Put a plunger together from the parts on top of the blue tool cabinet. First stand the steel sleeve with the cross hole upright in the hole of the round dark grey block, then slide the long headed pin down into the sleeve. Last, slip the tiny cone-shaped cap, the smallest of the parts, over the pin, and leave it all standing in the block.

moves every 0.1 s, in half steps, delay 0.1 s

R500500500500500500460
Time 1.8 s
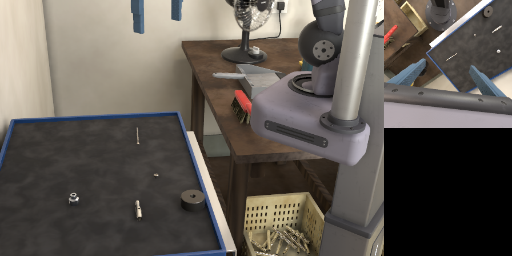C527 R483580539499600500442499419128e558512526

R500504494501496498460
R501510485501488496460
R499522470503474491460
R500534456507460485460
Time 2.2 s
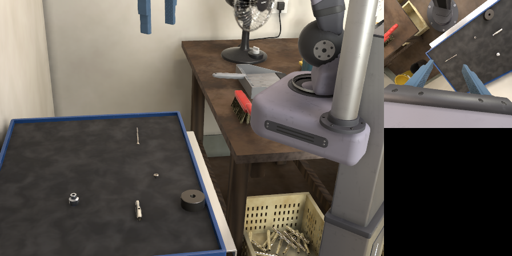C527 R483582537501600500447501415068e557512526

R498544442508448482477
R500548432509442480500
R500550430509438480500
R500552430507436479500
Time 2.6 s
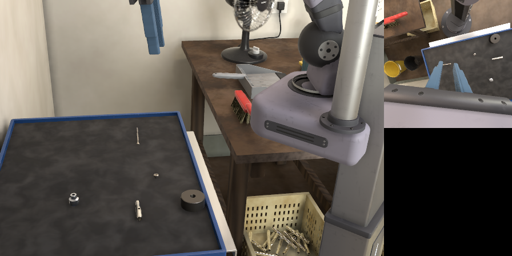C527 R483592524514598511486513402030e549514522

R498552430508436477500
R498552430510438478500
R496554429511438480500
R496554429509436480500
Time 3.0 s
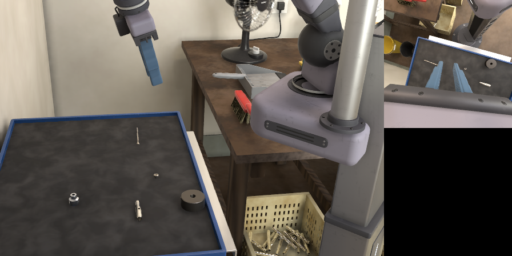C527 R482602510521595524530517406030e539520513

R495554427509436480500
R492556423510438482500
R491558421510438482500
R489558418510436482500
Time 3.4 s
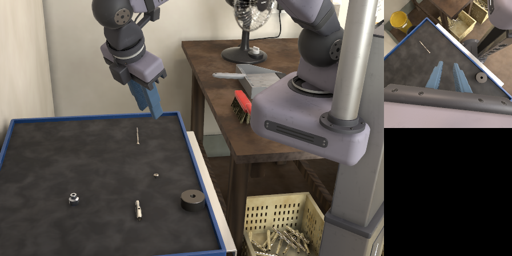C527 R481616492518588544577515438030e532529499

R490560416512436483500
R489564414512436483500
R487566413511438485500
R488566416510444489500
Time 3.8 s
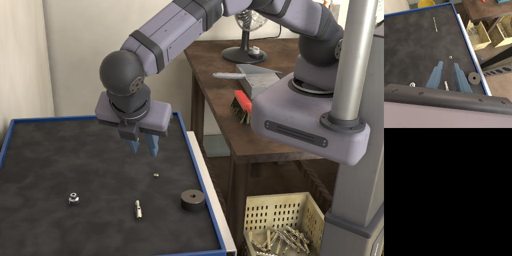C527 R479629473505581558598506483030e528544482

R490562429507454492500
R494554449504468493500
R495542471503480497500
R496528486
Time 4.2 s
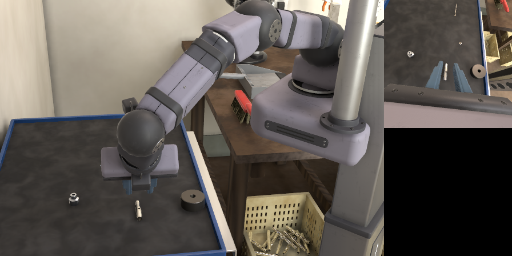C527 R477642459491578563599499514030e530560470

R499514496
hold
hold
hold
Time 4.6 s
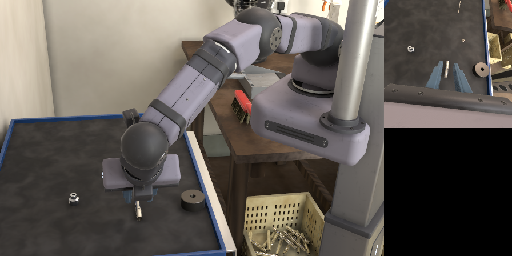C527 R477645458490577562599500516030e530563468

R499502497
R499504496
R502506494500502500500
R502508494500504500500
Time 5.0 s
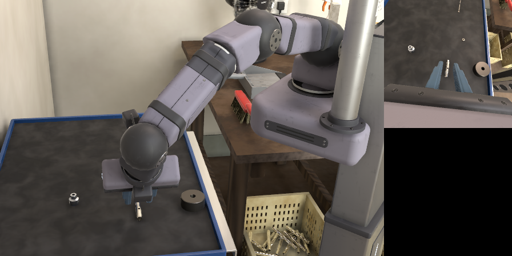C527 R477645458490578562599500516030e530564468

R501508496
R501510498
R501512498
R500512500
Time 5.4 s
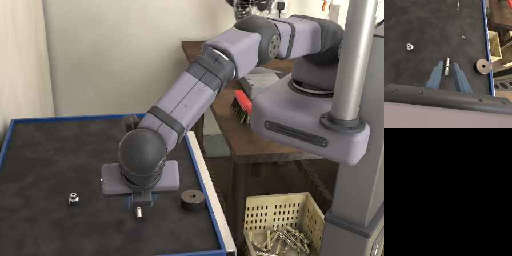C527 R477647457491578562599500514030e530567467

R498510499
R500510500
R500510500
R500512500
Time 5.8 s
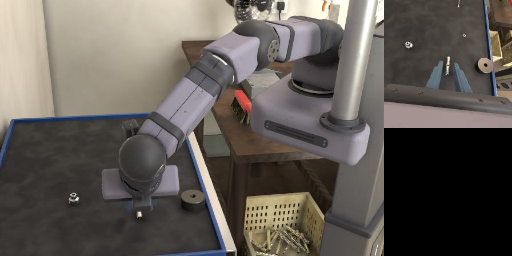C527 R477650457491578563599500514030e529568467

R500510500
R500508500
R500508500
R500508500
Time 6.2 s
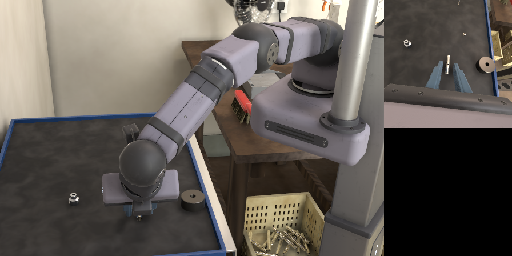C527 R477652457491577563599500514030e529570467

R500508500
R500508500
R500500500
hold
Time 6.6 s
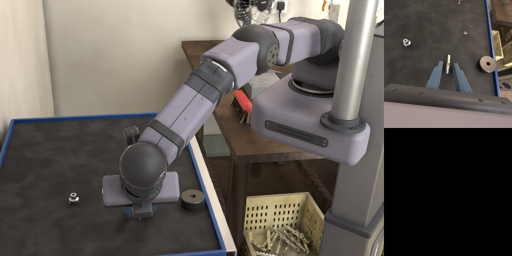C527 R477653457491577563599500514030e529570467

hold
hold
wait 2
R500500500500500500470
hold
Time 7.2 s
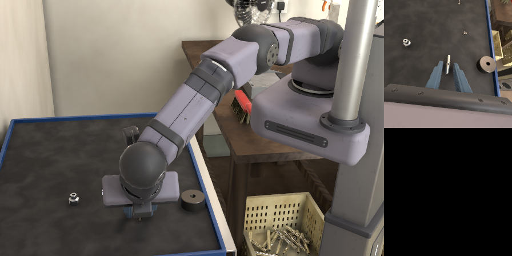C527 R477653457491578562599500514030e529570467

hold
hold
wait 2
R500492500
R500480500499500497500
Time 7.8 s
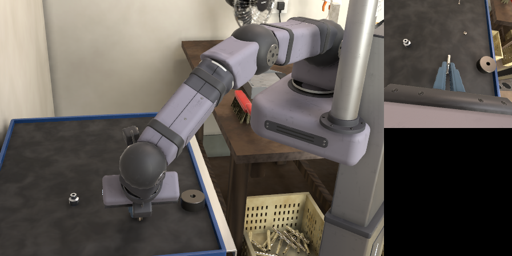C527 R477652457491578562599500514010e529570467

R504470501494500492500
R509468503487500483500
R518470504476498471500
R525474506466498463500
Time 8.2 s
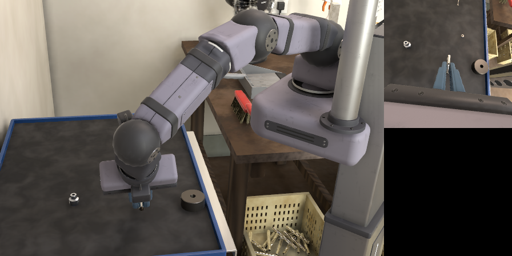C527 R479646457498582556598492515010e529564469

R530478506455498457500
R535480503447498457500
R538480500442500459500
R540482501440504465500
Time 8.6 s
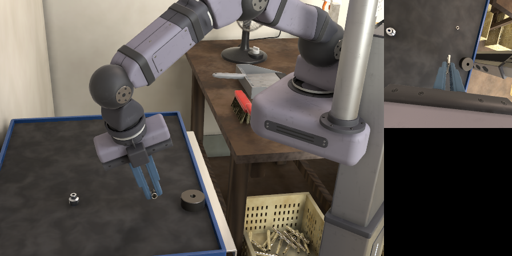C527 R484642458521593530593472524010e525549481

R539486503438508471500
R539488503436514476500
R539486503434520482500
R539486505436526489500
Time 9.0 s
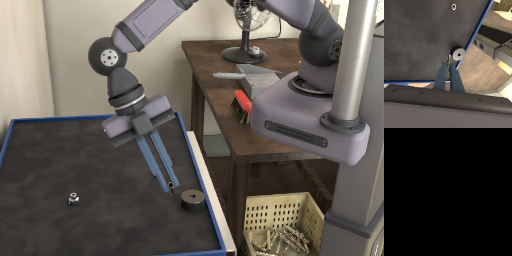C527 R493639458542590484587466534010e523538498

R536484506442534497500
R532482506447542506500
R526482511456546517500
R524484517469546523500
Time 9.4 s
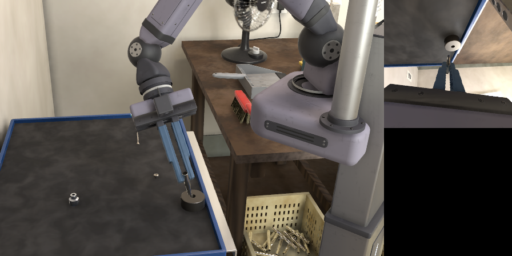C527 R501635460528569433596481520010e527528514

R523496520483540524500
R518508521496528520500
R511516516501516511500
R506518508501506504500
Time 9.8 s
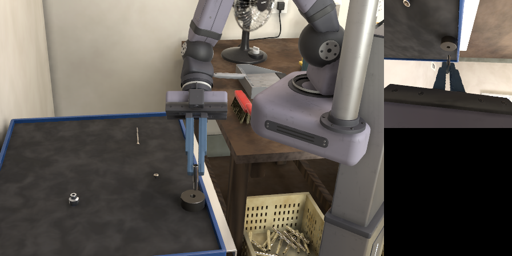C527 R505635464497563422600498495010e537521521

R501514503
R500508500
R501506498
hold
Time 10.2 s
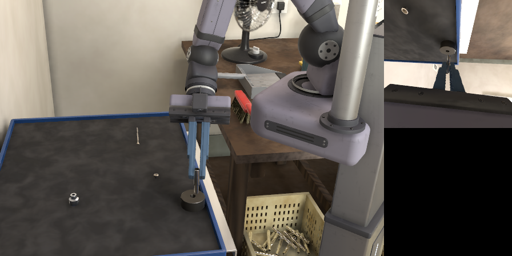C527 R505637465495563423600500494010e535521521

R500502500
hold
hold
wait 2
R497502503
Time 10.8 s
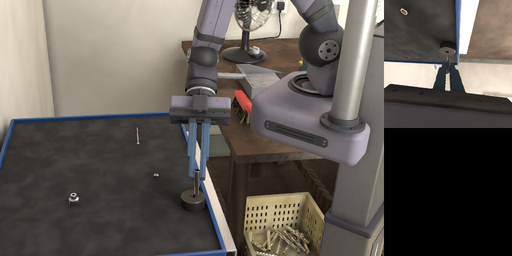C527 R505638465495563423600499494010e535522521

R494504504
R492504504
R494504504
R494504504
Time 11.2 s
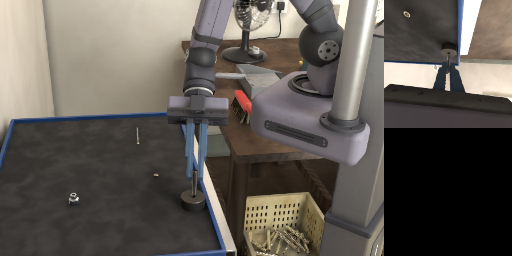C527 R504638466495563422600499494010e534522522

R497504503
R497504501
R500504500
R500506500
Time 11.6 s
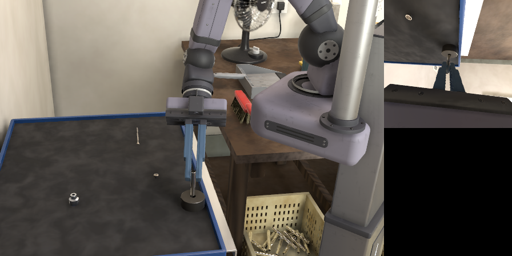C527 R503639466496563422600499494010e533523522

R500506500
R500504500
R500506500
R500510500
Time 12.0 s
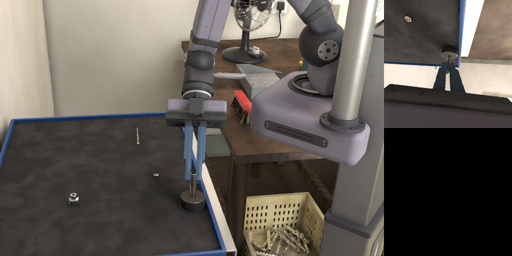C527 R503640466495563423600500494010e532524522

R500512500
R500512500
R500510500
R500510500
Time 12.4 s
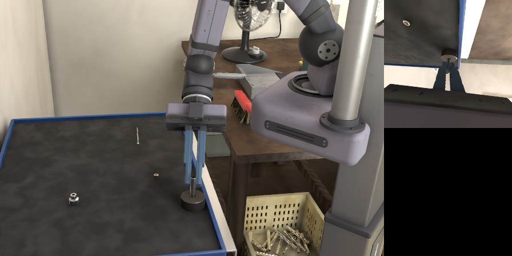C527 R503643466495563422600499494010e529526522

R500508500
R500506500
R500506500
R500506500
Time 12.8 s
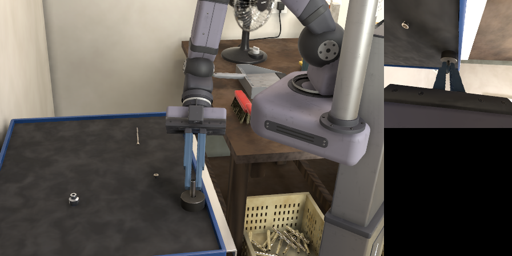C527 R503645466495563423600499494010e528527522

R500500500
hold
hold
hold
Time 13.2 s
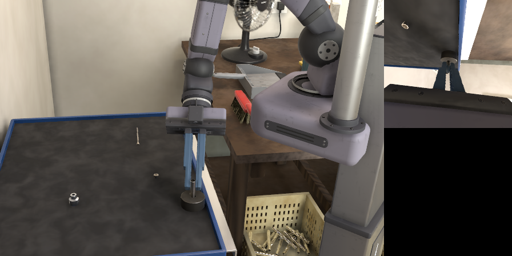C527 R503645466495563423600500494010e528527522

hold
hold
R500500500500500500520
hold
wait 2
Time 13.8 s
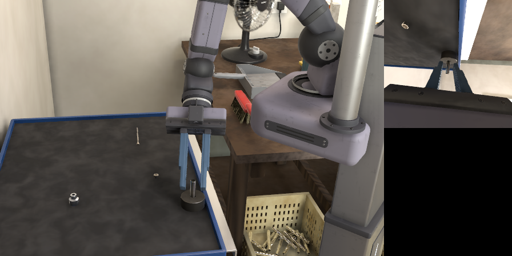C527 R503645466495563423600500494030e528527522

hold
R501496504502500501500
R501488509506500500500
R501478517511502498500
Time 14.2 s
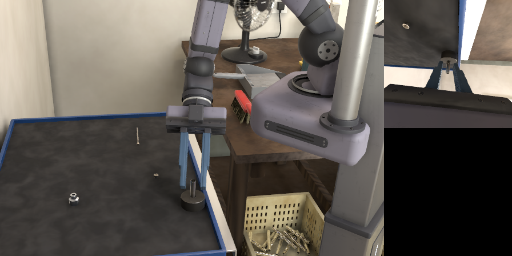C527 R503644467495563423600500494030e528527522

R500470525515504494500
R494470536515512486500
R487478544512524477500
R480488546507538466500
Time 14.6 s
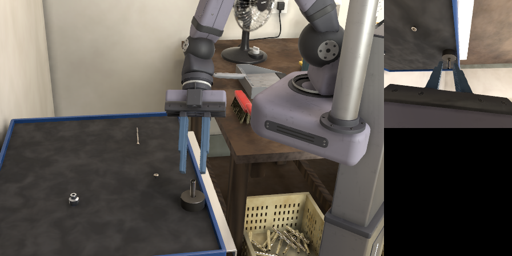C527 R503638473495572431599493486030e538520523

R476498547504546457500
R473504548499550453500
R473506548497552453500
R473506550499554453500
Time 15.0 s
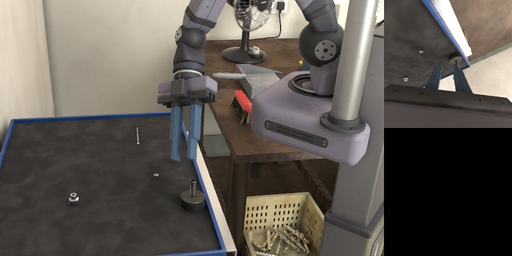C527 R497638484495574433581463454030e539519527

R473504550500554451500
R473506550500552451500
R472506552501552454500
R472506552503552453500
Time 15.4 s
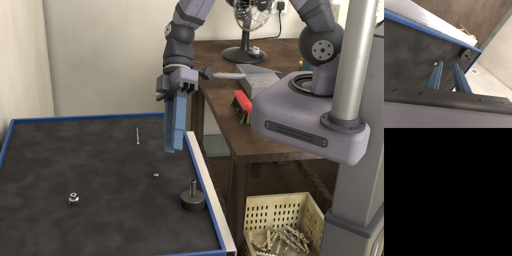C527 R492638494496575434545442432030e536522532

R473506554503552453500
R471508556503554453500
R471508556505554453500
R471508556507554454500
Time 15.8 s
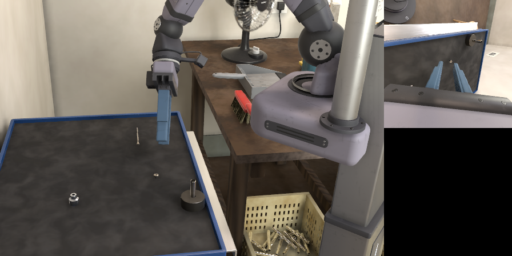C527 R485640508497577437486437424030e532525537

R471508556509554454500
R472508558509554454500
R472506558511554455500
R470508557512556458500
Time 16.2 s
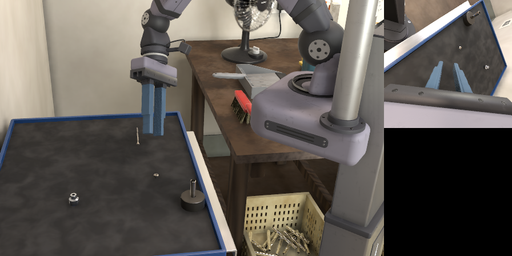C527 R479642520500581442437455437030e529529542

R470508557514556458500
R472510558515556461500
R473512556516554465500
R479516544513544473500
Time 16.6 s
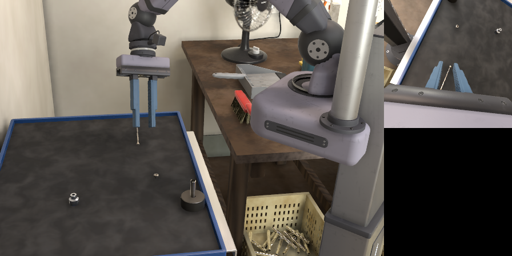C527 R473644533504586450407485467030e525534545

R485522533511534479500
R491524520508522488500
R495520509
R499512502503502499500
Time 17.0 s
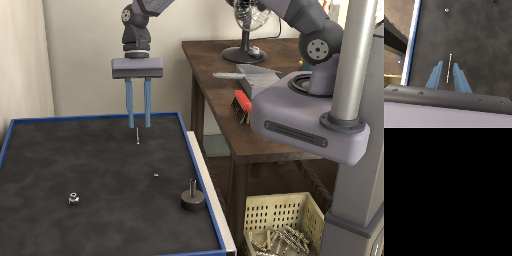C527 R470648539505589454401499488030e522539547

hold
R500500500500500500500
R500500500
hold
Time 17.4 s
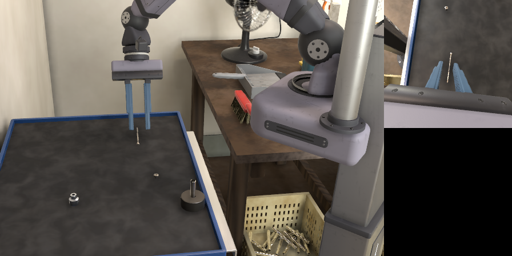C527 R470649540505589455401500489030e521539547

R497502501
R495504503
R494506504
R492508504
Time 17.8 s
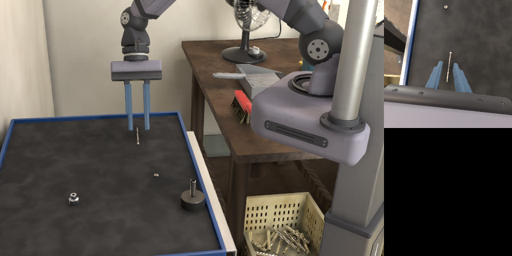C527 R469650540505589455401500489030e520540548

R495508503
R497508501
R499508502
R500508500
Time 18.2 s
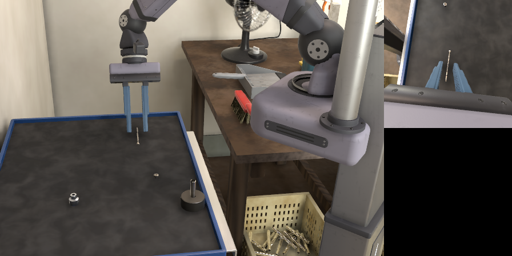C527 R468651541505589455401500489030e519542548

R500510500
R500510500
R500508500
R500500500
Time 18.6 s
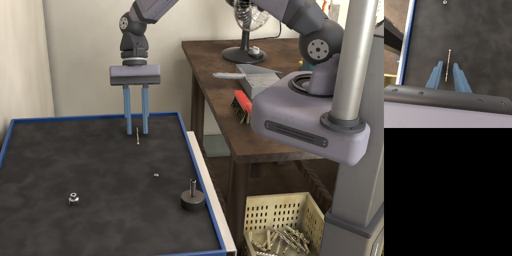C527 R468653541505589455401500489030e519543548

hold
hold
hold
hold
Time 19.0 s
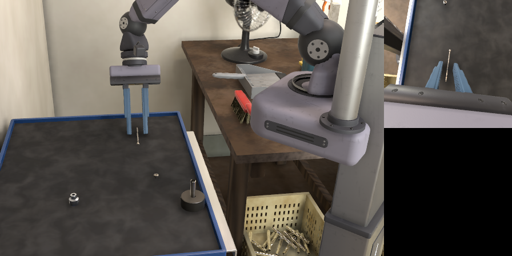C527 R468653541505589455401500489030e519543548

hold
R500500500500500500470
hold
hold
hold
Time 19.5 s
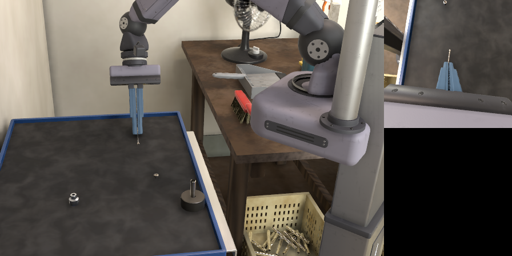C527 R468653541505589455401500489002e519543548

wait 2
R500490500
R501480498499498502500
R503470491496490505500
R508464482492482510500
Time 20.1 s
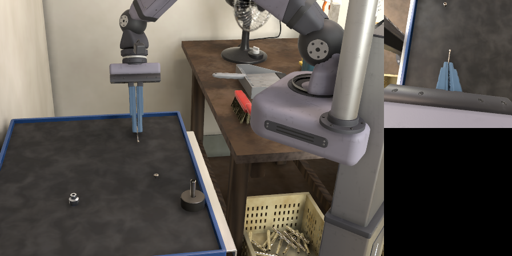C527 R468651541505589455401499488002e520541548

R515464467486470516500
R522468455481460525500
R525474445478452533500
R528476442476448539500
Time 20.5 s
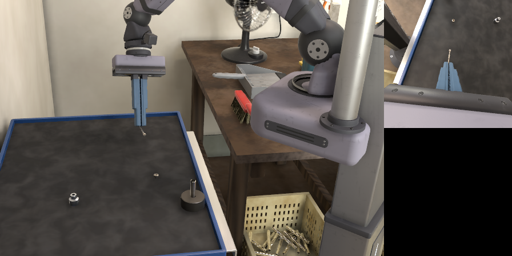C527 R471644535504586449405488471002e523536546

R529478438478448541500
R527478437479450544500
R529478438478450545500
R529478440480452548500
